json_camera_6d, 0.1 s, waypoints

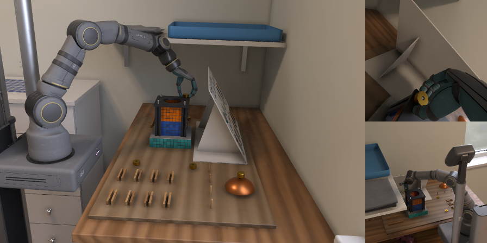R 13 -109 1335, -4 94 34, 100 7 -7, 25, tips 12 20 105, 21 58 106, 5 57 105. Base. Camera 1344, 3 -94 -34
{"arm": {"position": [0.013, -0.109, 1.335], "rotation": [0.091, -0.331, 0.939, 0.995, 0.068, -0.072], "gripper": 0.025, "thumb": [0.012, 0.020, 0.105], "index": [0.021, 0.058, 0.106], "middle": [0.005, 0.057, 0.105]}, "base": [0.000, 0.000, 0.000]}

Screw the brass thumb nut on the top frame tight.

{"arm": {"position": [0.013, -0.110, 1.335], "rotation": [-0.605, -0.290, 0.742, 0.795, -0.167, 0.583], "gripper": 0.033, "thumb": [0.013, 0.017, 0.105], "index": [0.021, 0.063, 0.106], "middle": [0.005, 0.061, 0.106]}, "base": [0.000, 0.000, 0.000]}
